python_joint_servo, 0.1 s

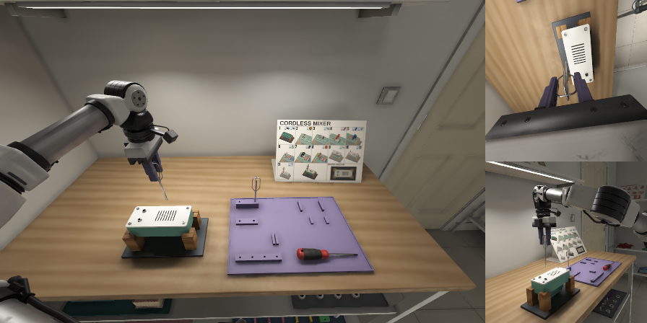R joints -66 109 78 96 69 99 70, 722 129 275, 0 -1 -100, -97 22 -1, 31. Torso joints 672. Base. Camera 254 -21 629, 78 -19 -60, -24 -97 0
arm.servo_j([-1.160, 1.910, 1.367, 1.670, 1.205, 1.721, 1.222])
arm.gripper.move(0.031)
torso.move(0.672)
base.move(0.000, 0.000, 0.000)

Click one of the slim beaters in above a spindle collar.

arm.servo_j([-1.232, 1.897, 1.360, 1.625, 1.226, 1.750, 1.337])
arm.gripper.move(0.001)
